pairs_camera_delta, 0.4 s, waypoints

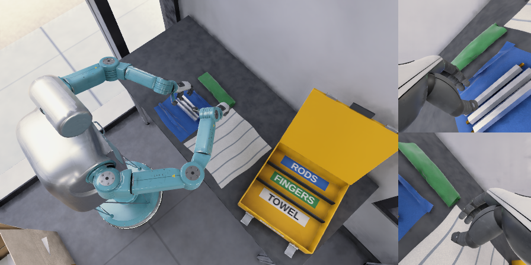R 108 -82 1382, 4 38 92, 66 -70 27, 30, tips 15 24 125, 21 69 125, 4 69 125. L -71 -195 1462, 5 38 92, -76 61 -21, 32, tips 15 -23 124, 21 -70 125, 5 -70 125. Base. Camera 1339, -4 -39 -92

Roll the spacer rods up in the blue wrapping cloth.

R: position x=-46 y=-69 z=+58 rotation rx=-0.1 ry=-0.1 rz=-1.2 grip=+1 thumb thumb_x=+0 thumb_y=+0 thumb_z=+0 index index_x=+0 index_y=+0 index_z=+0 middle middle_x=+0 middle_y=+0 middle_z=+0 | L: position x=-2 y=-93 z=+42 rotation rx=+0.1 ry=+1.1 rz=+3.5 grip=-1 thumb thumb_x=+0 thumb_y=+0 thumb_z=+0 index index_x=+0 index_y=+0 index_z=+0 middle middle_x=+0 middle_y=+1 middle_z=+0 | base forward=+0 left=+0 turn_left=+0.0
